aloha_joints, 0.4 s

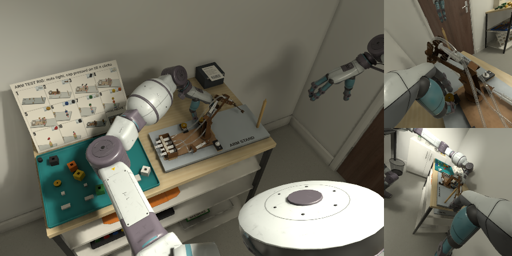R joints -22 127 52 65 149 -82 -83, 805 -450 221, 0 1 -100, 9 100 1, 119, tips 21 -14 152, 30 130 154, 6 130 155. L joints 119 31 -80 67 114 -73 -42, 868 70 61, -18 -4 -98, -21 98 0, 27, tips 23 -31 153, 34 -78 154, 9 -78 153. Torso joints 291. Base. Camera -36 240 1015, 66 -9 -75, -10 -99 4
[2.074, 0.533, -1.397, 1.169, 1.998, -1.271, -0.738, 0.22, 0.023, -0.031, 0.153, 0.034, -0.078, 0.154, 0.009, -0.078, 0.153, -0.391, 2.218, 0.913, 1.132, 2.594, -1.434, -1.445, 1.00, 0.021, -0.014, 0.152, 0.030, 0.130, 0.154, 0.006, 0.130, 0.155, 0.291, 0.000, 0.000, 0.000]

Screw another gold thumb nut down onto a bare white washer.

[2.152, 0.684, -1.550, 1.482, 1.686, -0.911, 0.065, 0.21, 0.023, -0.033, 0.153, 0.034, -0.079, 0.154, 0.009, -0.078, 0.153, -0.391, 2.219, 0.914, 1.129, 2.595, -1.437, -1.446, 1.00, 0.021, -0.014, 0.152, 0.030, 0.130, 0.154, 0.006, 0.130, 0.155, 0.290, 0.000, 0.000, 0.000]
